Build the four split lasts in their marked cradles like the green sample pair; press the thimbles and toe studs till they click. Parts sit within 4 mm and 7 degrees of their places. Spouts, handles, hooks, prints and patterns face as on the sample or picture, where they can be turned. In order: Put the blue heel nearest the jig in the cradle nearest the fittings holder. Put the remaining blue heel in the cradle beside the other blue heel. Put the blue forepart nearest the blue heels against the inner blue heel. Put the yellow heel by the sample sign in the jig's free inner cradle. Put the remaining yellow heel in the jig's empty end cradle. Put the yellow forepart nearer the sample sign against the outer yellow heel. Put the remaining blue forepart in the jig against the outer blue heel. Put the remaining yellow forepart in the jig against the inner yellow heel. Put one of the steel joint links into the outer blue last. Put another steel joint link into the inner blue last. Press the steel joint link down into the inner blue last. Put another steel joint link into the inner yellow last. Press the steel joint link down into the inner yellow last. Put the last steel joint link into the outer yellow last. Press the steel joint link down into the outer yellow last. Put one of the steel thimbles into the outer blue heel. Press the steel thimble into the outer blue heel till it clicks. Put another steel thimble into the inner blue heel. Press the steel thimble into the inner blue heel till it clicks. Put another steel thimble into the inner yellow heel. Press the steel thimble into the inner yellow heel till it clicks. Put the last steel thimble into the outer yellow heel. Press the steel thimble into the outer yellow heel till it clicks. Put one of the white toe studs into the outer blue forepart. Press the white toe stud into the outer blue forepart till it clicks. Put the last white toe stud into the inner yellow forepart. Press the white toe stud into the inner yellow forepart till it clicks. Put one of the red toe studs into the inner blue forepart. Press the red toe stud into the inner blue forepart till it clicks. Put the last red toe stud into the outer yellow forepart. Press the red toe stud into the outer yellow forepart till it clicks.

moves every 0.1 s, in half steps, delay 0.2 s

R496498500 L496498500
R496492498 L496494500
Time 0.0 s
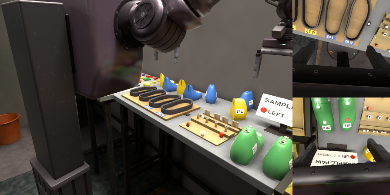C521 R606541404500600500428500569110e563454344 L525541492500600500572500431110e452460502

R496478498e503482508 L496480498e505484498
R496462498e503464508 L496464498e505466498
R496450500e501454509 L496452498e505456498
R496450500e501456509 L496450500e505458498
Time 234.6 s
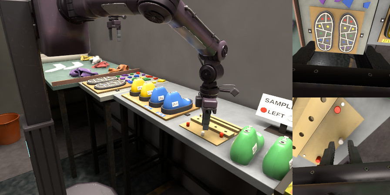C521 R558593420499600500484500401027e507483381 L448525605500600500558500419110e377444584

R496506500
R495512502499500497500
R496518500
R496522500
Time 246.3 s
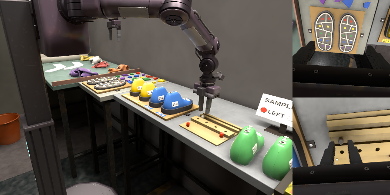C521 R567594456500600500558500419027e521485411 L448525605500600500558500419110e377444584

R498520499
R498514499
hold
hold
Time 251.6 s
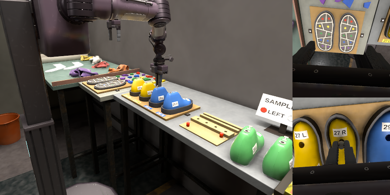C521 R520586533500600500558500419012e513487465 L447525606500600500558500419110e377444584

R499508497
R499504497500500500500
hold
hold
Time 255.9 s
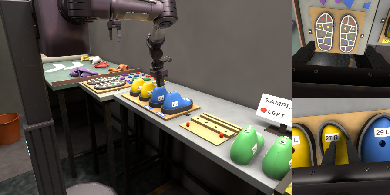C521 R524588530516598512559500419023e518487455 L448526606500600500558500419110e377445584

R537454412498500504500
R541458409498500504500e514466421
R542466405496500505500
R542472405496500505500
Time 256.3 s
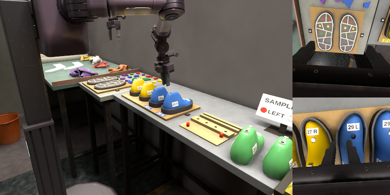C521 R531578514515598511559500419023e522481441 L447525605500600500558500419110e377444584

R541478402496500505500
R542480401496500505500
R542482401
R542486401498500504500
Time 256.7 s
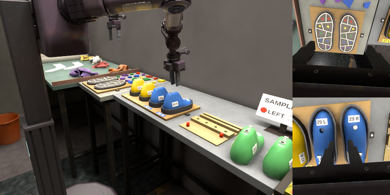C521 R540572493511599508559500419027e523476421 L448525606500600500558500419110e377445584

R544490401496500505500
R544494401496500505500e482496445
R543504403496502505500e484498456
R543514403496502505500
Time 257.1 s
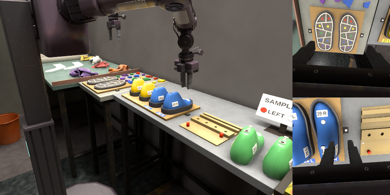C521 R550569471508599506559500419027e519475404 L448525605500600500558500419110e377445584

R541526404497500503500
R540534406497500503500
R539540408497500503500
R538544410497500503500
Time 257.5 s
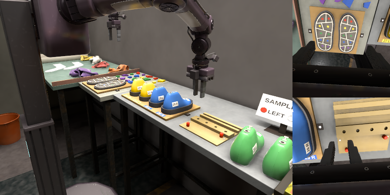C521 R560574451505600504558500419027e515476394 L448525605500600500558500419110e377445584

R539544412497500503500
R537542412497500503500
R534540419498500504500
R529538432499500502500
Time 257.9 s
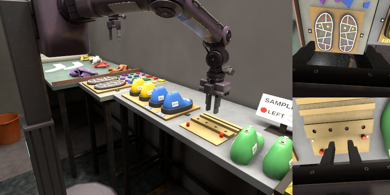C521 R569583431502600501558500419027e514480390 L448525605500600500558500419110e377445584

R518532453497500501500
R508522475
R501510492
hold
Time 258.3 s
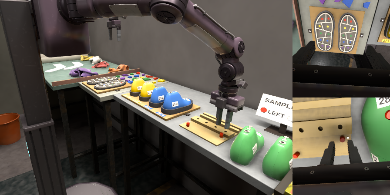C521 R575592418500600500558500419027e515483392 L448525605500600500558500419110e377445584

hold
hold
hold
hold
R497498501
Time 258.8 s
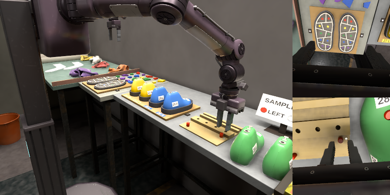C521 R575593417500600500558500419027e515484393 L448525605500600500558500419110e377445584

R497498503
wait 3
R497504501
R497512501
R496520500
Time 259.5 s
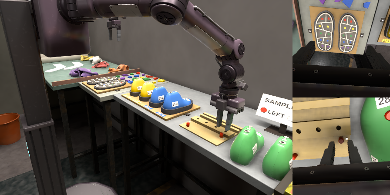C521 R575593418500600500558500419027e515484393 L448525605500600500558500419110e377445584

R496522500
R497518501
R497514501
R498506499
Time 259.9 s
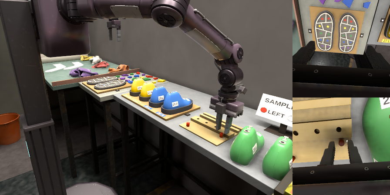C521 R575597418500600500558500419027e516486395 L448525605500600500558500419110e377445584

R496500498
hold
R496498498500500500473
R498498499
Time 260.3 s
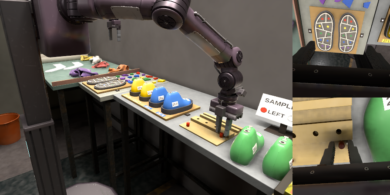C521 R575599418500600500558500419027e516487396 L448525605500600500558500419110e377445584

hold
hold
hold
hold
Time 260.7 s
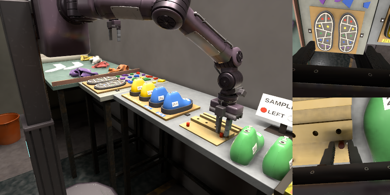C521 R575599418500600500558500419027e516487396 L448525605500600500558500419110e377445584

hold
hold
R497486503
R494474508
R485458524
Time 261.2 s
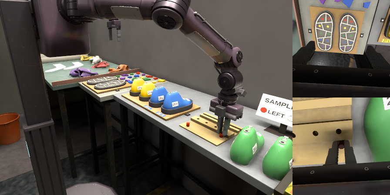C521 R575599418500600500558500419012e516487396 L448525605500600500558500419110e377445584

R477446544
R471444564
R465448577
R463454582500500500500
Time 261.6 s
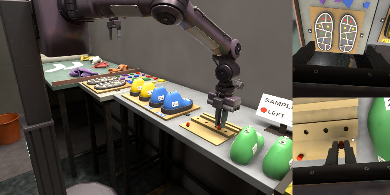C521 R572591423500600500558500419012e515483393 L448525605500600500558500419110e377445584

R461460586
R461468588
R460472589
R460476589e519488547
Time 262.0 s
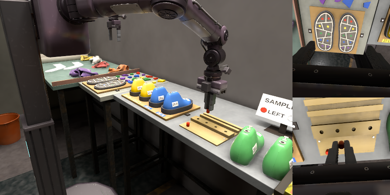C521 R565581441500600500558500419012e516480394 L448525605500600500558500419110e377445584

R460476589e520488556
R460476589e518492555
R460478589e517496557
R460478589e516496565
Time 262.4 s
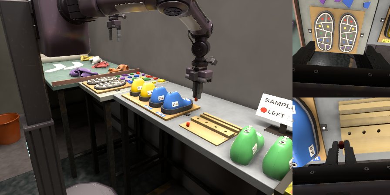C521 R557576460500600500558500419012e519478403 L448525605500600500558500419110e377444584

R460480589e513496571
R460490589e510496574
R460500589
R461514588
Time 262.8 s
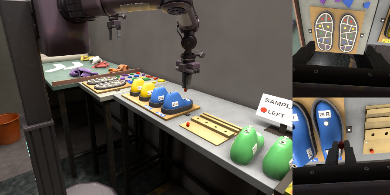C521 R548571481500600500558500419012e522477416 L448525605500600500558500419110e377444584

R462526584
R466534575
R472536562
R480528542
